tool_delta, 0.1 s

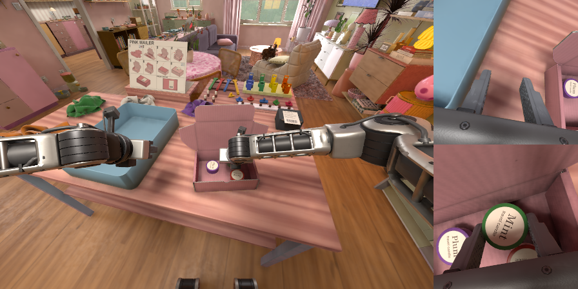R 66 465 372, 2 87 50, 100 0 -3, 54. L -224 338 316, 3 74 68, 100 1 -5, 40. Base. Head 0 45. Camera 1316, 0 71 71, 100 0 0

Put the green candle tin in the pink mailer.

R497500507500500500490 L509505502502493486500 B500500500 E500500
